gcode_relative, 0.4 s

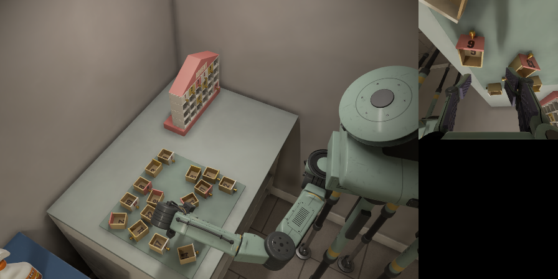R 642 221 101, -26 -50 -83, 89 -45 0, 64. Base. Camera 431 787 1255, 18 -62 -76, -97 -26 -1

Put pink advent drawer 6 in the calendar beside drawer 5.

G91 G1 X-3.7 Y42.4 Z-7.5 A0.2 B0.1 C-5.7 S64.1
